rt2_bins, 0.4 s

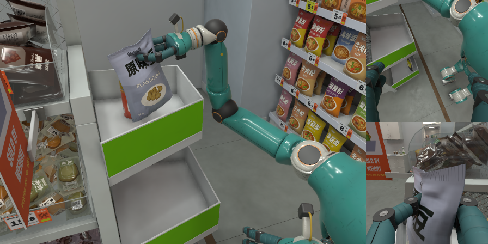R 564 -479 640, 98 11 -14, 11 -99 3, 0, tips 0 -9 144, 12 6 145, -12 8 145. L 403 30 439, -27 -68 -68, -92 39 -2, 126, tips 0 75 145, 12 -74 147, -12 -74 147. Camera 700 306 963, -26 -78 -57, -95 32 -1

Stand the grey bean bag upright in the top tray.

0 119 111 76 115 141 121 255 128 128 128 128 128 128 128 128 128 128 128 128 128 128 128 0 128 128 128 128 128 128 128 128 128
